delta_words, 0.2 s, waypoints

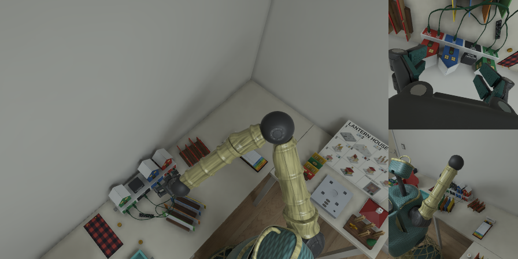R -145 1332 460, -37 85 37, -71 0 -71, 108. Camera 1568, 0 87 50, 100 0 0

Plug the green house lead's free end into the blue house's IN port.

R right 3 up 9 near 3 tipaway 0
